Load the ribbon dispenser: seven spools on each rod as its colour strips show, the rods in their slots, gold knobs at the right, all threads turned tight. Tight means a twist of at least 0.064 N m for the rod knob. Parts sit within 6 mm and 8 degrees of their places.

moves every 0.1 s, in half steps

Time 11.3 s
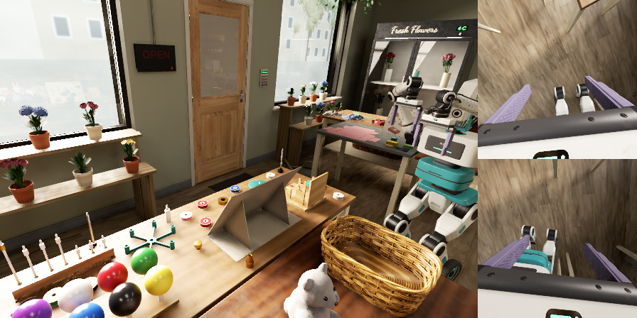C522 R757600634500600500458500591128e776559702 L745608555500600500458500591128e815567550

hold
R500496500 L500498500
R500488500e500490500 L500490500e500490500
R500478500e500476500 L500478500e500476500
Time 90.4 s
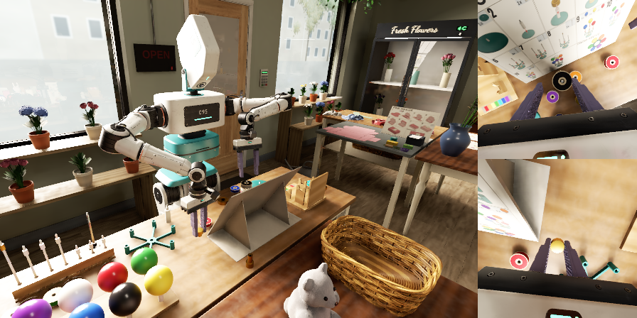C522 R467666460500600500432500427030e397570459 L519634527509598481411499454068e563559595

R509410556501474501500e500452503 L578480545504480501500
R512414556501474501500 L586496547504484501500
R515416559501474501500 L588500549504484501500
R523422564501472501500 L587502553503484500500
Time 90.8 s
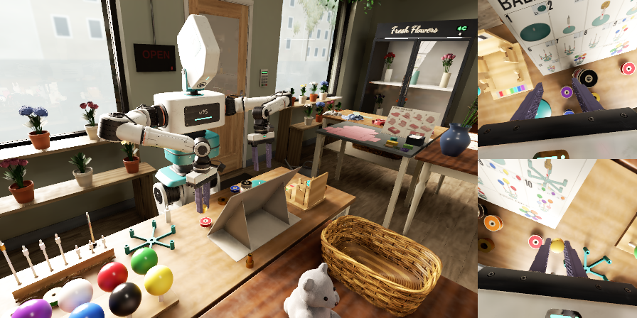C522 R470646473500600500447500415030e398561459 L537631537509598485418499442068e566560613

R535432569501470501500 L585502555503484500500e499508582
R547448574501470501500 L585502555501484501500e493508577
R558464576500470500500 L584500553501484501500e490510571
R568482577500472500500 L582500555503486500500
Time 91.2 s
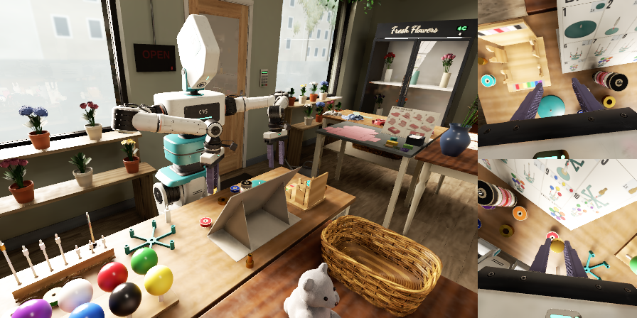C522 R480634488500600500468500405030e411554461 L556631549510599487426499433068e565562631

R574494574501472499500e595492526 L578500551503486500500
R575504572501474499500e591496530 L563500540503488500500
R576506571501476499500 L543500530501492499500
R578508569501474499500 L521500516501496499500
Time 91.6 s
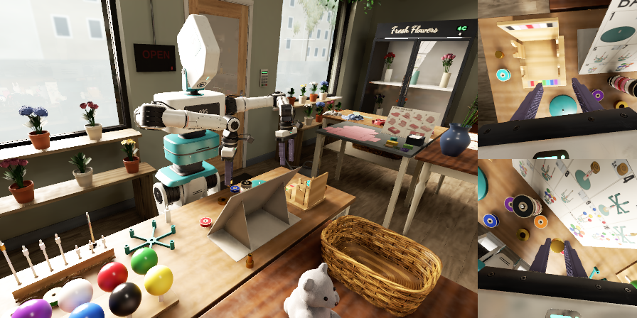C522 R496634504499600500488500401030e432554468 L569631558510599489432499427068e563564641

R578508569500474497500 L507500504
R578508569500476497500
R573508568500476497500
R558508555500480497500
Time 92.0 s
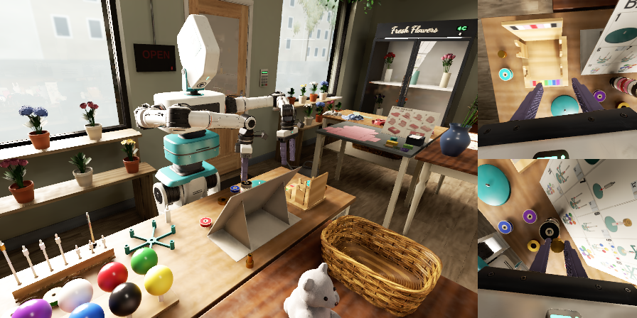C522 R513636520499600500507500400030e451557480 L570631559511599490432500426068e563565641

R542504537500486497500
R522502517
hold
hold
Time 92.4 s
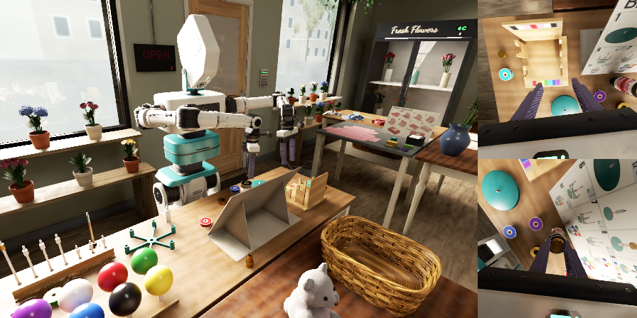C522 R519637525500600500513500401030e456559485 L570631559511599490432500426068e563565641

hold
hold
hold
R488500495
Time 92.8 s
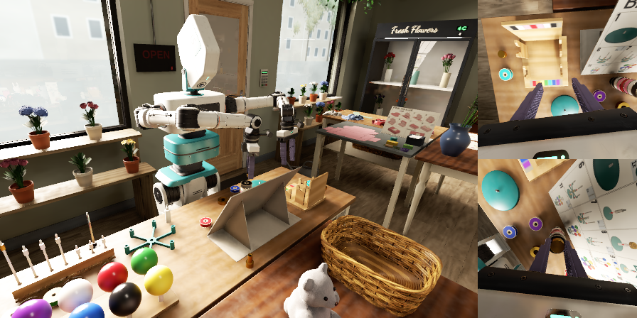C522 R518637525500600500513500401030e456559485 L570631559511599490432500426068e563565641

R480502493
R481504494501498501500e490492491
R489508498500498503500e497498497
R497510500e500502500
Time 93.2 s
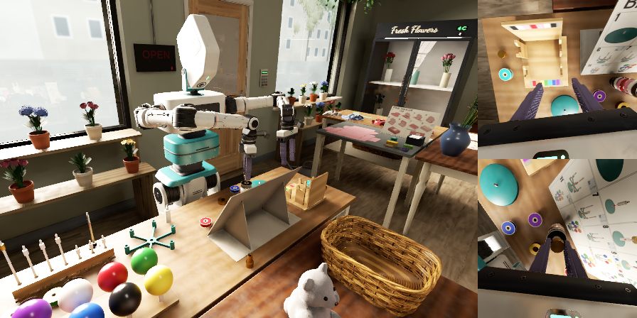C522 R515638524500600500514500401030e454558482 L570631559511599490432500426068e563565641

R500514500
R500514500
R500514500
R500508500
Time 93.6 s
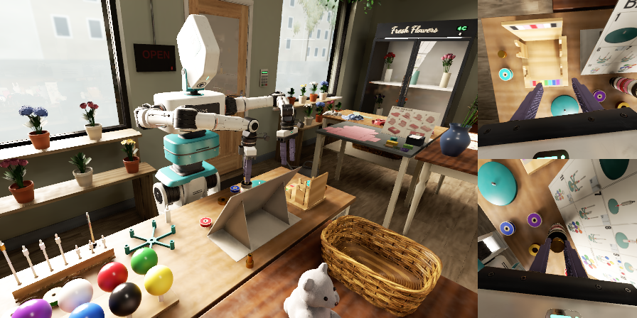C522 R515640524499600500514500401030e454559483 L570631559511599490432500426068e563565641

hold
hold
R500506500500536500500
R500506500500572500500
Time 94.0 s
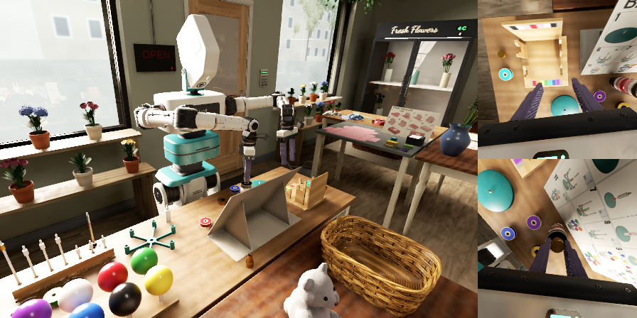C522 R515640524499600500496499400030e454559483 L570631559511599490432500426068e563565641

R500506500501594499500
R500506497501606499500
R500506497501610499500
R501506499500612500500e499484504
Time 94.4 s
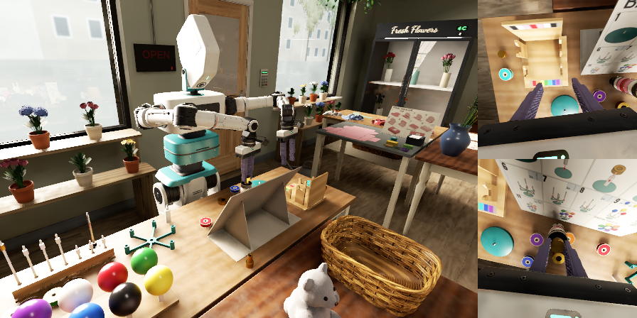C522 R515640524500600500427500432030e454557483 L570631559511599490432500426068e563565641

R500506500500612500500
R501506499500612500500
R500506497500612500500
R500506497501612499500
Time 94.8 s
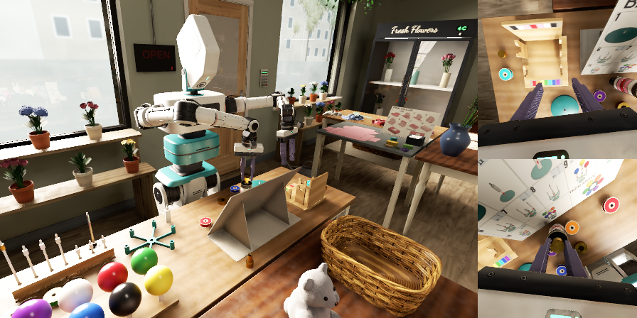C522 R515640524499600501400499509030e454553485 L570631559511599490432500426068e563565641

R499506499499612499500e500478508
R501506499499612499500
R501506499499612499500
R500506497499612499500
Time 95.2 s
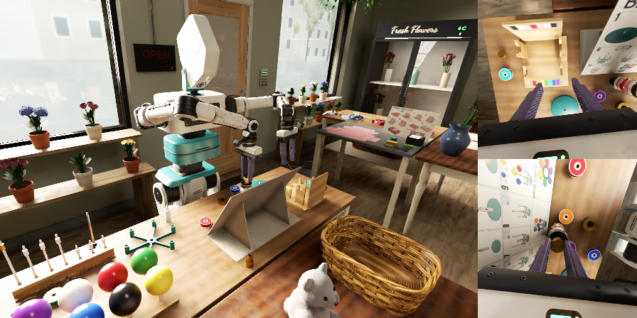C522 R515640524500600501441499580030e454549486 L570631559511599490432500426068e563565641

R500506497499612499500e502474515
R500506497499612499500
R500506497497612500500
R500506497499612501500
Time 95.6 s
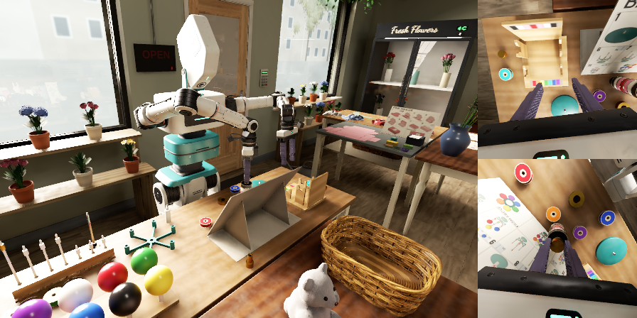C522 R515640524500600501520499598030e455544489 L570631559511599490432500426068e563565641

R500506497499612501500
R499506499497612500500e504468528
R499506499497612500500
R497506497499612501500
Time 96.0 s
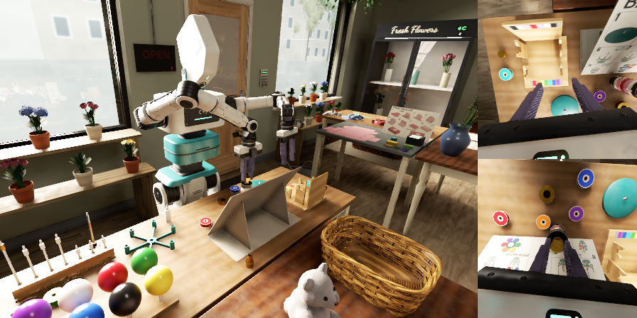C522 R515640524501600500586499550030e455538494 L570631559511599490432500426068e563565641

R497504497499612501500
R499506499499610501500e504488517
R499506499499610501500e503504500
R499506499500608500514
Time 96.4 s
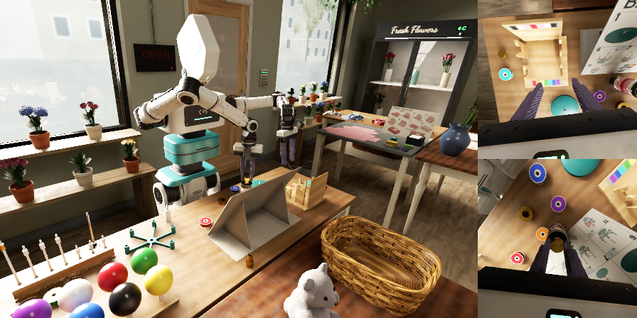C522 R515640524500600500595499470030e456535497 L570631559511599490432500426068e563565641

R499504499501586501500
R499504499500560503500
R500506500499532501500
R500500500
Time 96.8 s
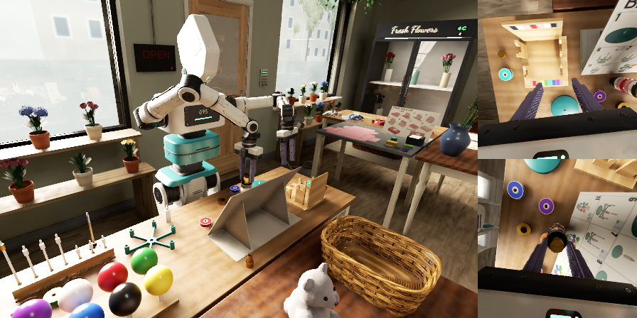C522 R515641524500600500577500437044e457533500 L570631559511599490432500426068e563565641

hold
R500500500
hold
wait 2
R500498500500466500500
